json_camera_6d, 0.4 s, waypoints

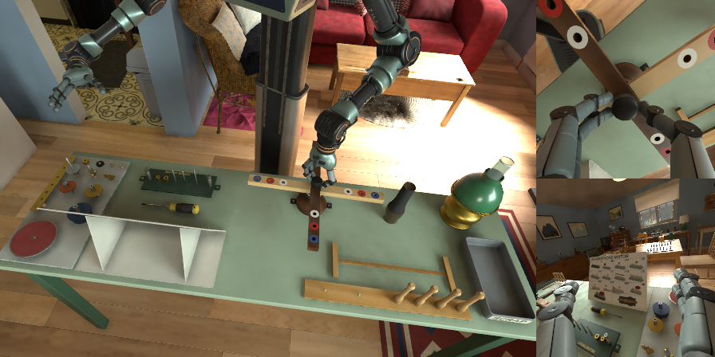R -580 -247 953, 33 77 -54, -94 33 -11, 126, tips 0 -75 146, 12 74 147, -12 74 147. L 163 7 1029, -4 65 76, 70 57 -44, 33, tips 0 25 145, 12 -25 146, -12 -24 146. Base. Camera 916, 5 -64 -76
{"right": {"position": [-0.580, -0.247, 0.953], "rotation": [-0.090, -0.542, -0.835, -0.939, 0.326, -0.110], "gripper": 0.126, "thumb": [0.000, -0.075, 0.146], "index": [0.012, 0.074, 0.147], "middle": [-0.012, 0.074, 0.147]}, "left": {"position": [0.163, 0.007, 1.029], "rotation": [0.716, -0.512, 0.475, 0.697, 0.566, -0.441], "gripper": 0.033, "thumb": [0.000, 0.025, 0.145], "index": [0.012, -0.025, 0.146], "middle": [-0.012, -0.024, 0.146]}, "base": [0.000, 0.000, 0.000]}

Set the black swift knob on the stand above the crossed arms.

{"right": {"position": [-0.580, -0.247, 0.953], "rotation": [-0.089, -0.544, -0.835, -0.939, 0.325, -0.111], "gripper": 0.126, "thumb": [0.000, -0.075, 0.146], "index": [0.012, 0.074, 0.147], "middle": [-0.012, 0.074, 0.147]}, "left": {"position": [0.163, 0.006, 1.030], "rotation": [-0.144, -0.763, 0.630, 0.989, -0.085, 0.123], "gripper": 0.033, "thumb": [0.000, 0.025, 0.145], "index": [0.012, -0.025, 0.146], "middle": [-0.012, -0.023, 0.146]}, "base": [0.000, 0.000, 0.000]}
